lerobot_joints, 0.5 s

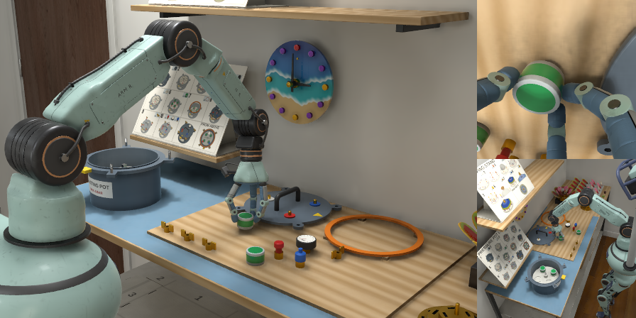R joints 1 51 82 -11 52 32, 543 -44 47, -15 -15 -98, 89 -44 -7, 33, tips 0 -46 147, 11 7 148, -13 7 149. Torso joints 313. Base. Camera -560 -1015 658, 70 65 -29, 68 -74 0
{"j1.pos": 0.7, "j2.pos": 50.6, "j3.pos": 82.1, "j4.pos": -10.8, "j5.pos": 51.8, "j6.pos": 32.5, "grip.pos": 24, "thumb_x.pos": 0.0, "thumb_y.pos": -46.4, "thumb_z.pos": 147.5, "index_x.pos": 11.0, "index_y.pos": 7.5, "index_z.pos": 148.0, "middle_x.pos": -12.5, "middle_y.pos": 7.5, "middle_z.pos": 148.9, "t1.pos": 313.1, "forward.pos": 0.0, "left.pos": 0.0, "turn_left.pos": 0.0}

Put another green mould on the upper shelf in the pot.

{"j1.pos": -4.1, "j2.pos": 39.8, "j3.pos": 86.0, "j4.pos": -6.5, "j5.pos": 58.6, "j6.pos": 48.3, "grip.pos": 13, "thumb_x.pos": 0.0, "thumb_y.pos": -42.3, "thumb_z.pos": 147.3, "index_x.pos": 8.6, "index_y.pos": 5.1, "index_z.pos": 146.7, "middle_x.pos": -9.4, "middle_y.pos": 5.1, "middle_z.pos": 147.9, "t1.pos": 313.2, "forward.pos": 0.0, "left.pos": 0.0, "turn_left.pos": 0.0}
